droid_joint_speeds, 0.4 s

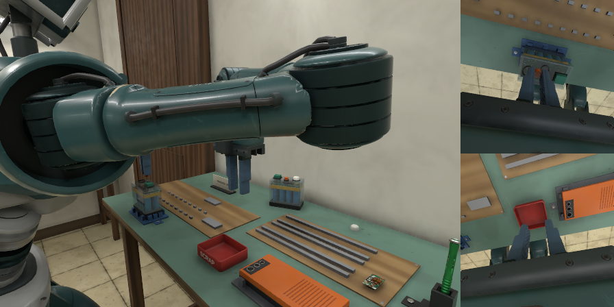R joints 98 58 -88 129 -81 94 -107, 342 -202 160, 1 0 -100, -1 -100 0, 27. L joints 85 53 -78 140 -86 97 -94, 289 169 132, 0 0 -100, -2 -100 0, 10. Torso joints 344. Base. Camera -14 -620 347, 61 76 -21, 78 -63 -3

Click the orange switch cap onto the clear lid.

[0.00, 0.00, 0.00, 0.00, 0.00, 0.00, 0.00, 0.76, 0.01, -0.12, -0.01, -0.02, 0.01, 0.01, 0.13, 0.94, 0.000, 0.000, 0.000, 0.000]
